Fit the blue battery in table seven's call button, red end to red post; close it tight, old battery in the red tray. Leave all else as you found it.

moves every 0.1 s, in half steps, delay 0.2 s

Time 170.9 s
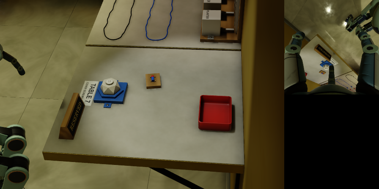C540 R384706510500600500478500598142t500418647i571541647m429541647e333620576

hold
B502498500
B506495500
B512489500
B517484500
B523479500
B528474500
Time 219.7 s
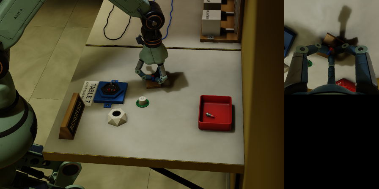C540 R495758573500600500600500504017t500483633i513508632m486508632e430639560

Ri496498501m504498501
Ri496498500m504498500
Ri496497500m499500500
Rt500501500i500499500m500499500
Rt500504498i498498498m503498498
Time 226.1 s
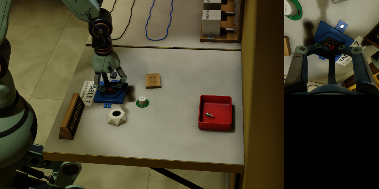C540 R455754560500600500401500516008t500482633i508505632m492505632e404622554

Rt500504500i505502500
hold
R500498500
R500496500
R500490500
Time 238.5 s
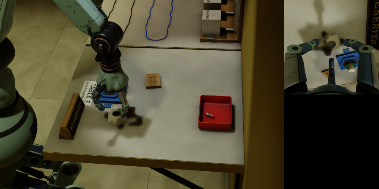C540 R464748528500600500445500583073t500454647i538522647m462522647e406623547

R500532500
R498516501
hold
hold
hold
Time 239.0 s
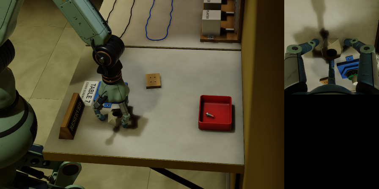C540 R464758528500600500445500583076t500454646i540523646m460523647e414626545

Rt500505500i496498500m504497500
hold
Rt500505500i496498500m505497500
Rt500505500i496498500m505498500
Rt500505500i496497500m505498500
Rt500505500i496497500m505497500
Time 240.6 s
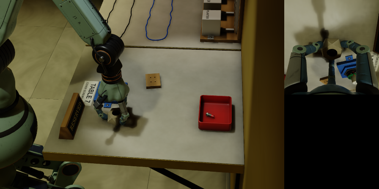C540 R464756528500600500445500583052t500467646i530517646m471517646e413626545

R498426514500496500500
R492436539500486500500
R488456568499480503500
R482480588499476503500
R480496594500472500500
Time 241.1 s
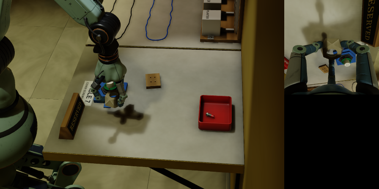C540 R463742531501600500441500581052t500467646i530517646m471517646e401621549

R480502589503472501500
R484504578503476501500
R488510559503482501500
R493516537502490499500
R497524517
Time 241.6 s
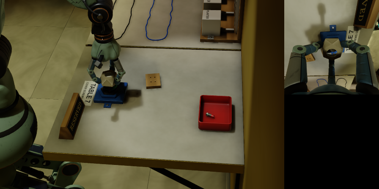C540 R458739555500600499424500565052t500467646i530517646m471517646e394618552

R500528504
R500526500
R499518498
hold
R500500500500498500500
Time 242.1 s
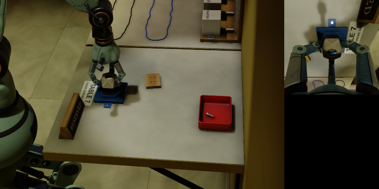C540 R457746559500600500421500561052t500467646i530517646m471517646e398620553

hold
hold
R503508501
R503514501
R503514501
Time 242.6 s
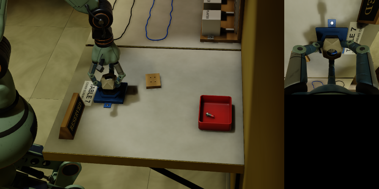C540 R457746559500600500421500561052t500467646i530517646m471517646e398620553

R500510500
R500510500
R500510500
R500508500
R500506500
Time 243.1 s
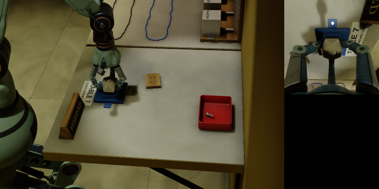C540 R457750560500600500421500561052t500467646i530517646m471517646e401621554

hold
hold
R500502500500520500500
R500502500500542500500
R500502500500570500500
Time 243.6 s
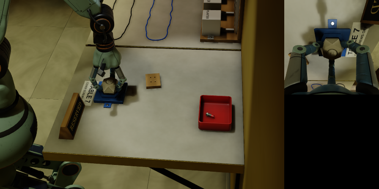C540 R457751559500600500422500562052t500467646i531517646m471517646e402621554

R500502500500594500500
R500502500500604500500
R500502500500604500500
R500502500500604500500
R501500502500604500500
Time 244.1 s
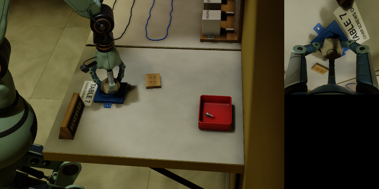C540 R457751559500600500487500599052t500467646i531517646m471517646e402621554

R501500502500604500500
R500502500500604500500
R500502500500606500500
R501500502499606498500
R501500502499606498500
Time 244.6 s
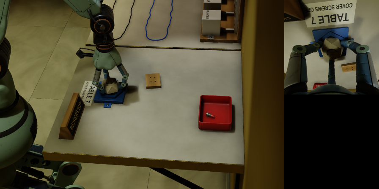C540 R457751559499600500575501566052t500466646i531516646m471517646e402621554

R501500502500602500500
R501500502500604500500
R501500502500604500500
R501500502501604497500
R500500500499604498500
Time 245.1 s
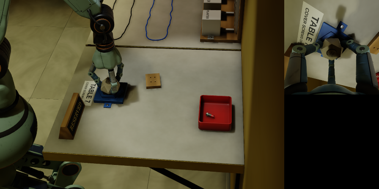C540 R457751559499600500597501474052t500466646i530517646m471516646e402621554

R502500499500604500500
R503500501500604500500
R501500502500604500500
R501500502499604498500
R500500500499602498500
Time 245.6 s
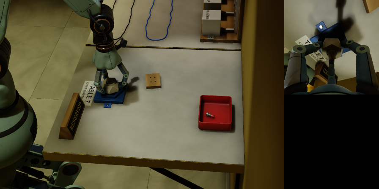C540 R457751559499600500532500405052t500466646i530517646m471517646e402621554

R500500500500604500500
R502500499500604500500
R502500499500604500500
R500500500499606498500
R500500500499598498500
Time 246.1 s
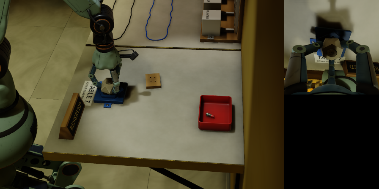C540 R457751559499600500448500415052t500466646i530517646m471517646e402621554

R500500500500560500500
R500500500500520500500
R500500500500504500500
hold
Rt500512497i485492495m514491496
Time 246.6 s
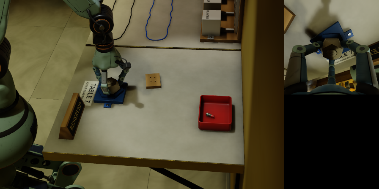C540 R457751560500600500406500466052t500466646i530517646m471517646e402621554

Rt500504499i495497499m505497499
Rt500499500i501500500m499500500
Rt500497500i503501500m498501500
R500500500500496500500t500495500i504502500m496502500
R500500500500486500500t500492500i506504500m493505500
R500500500500472500500t500494500i504503500m494504500
R500500500500440500500
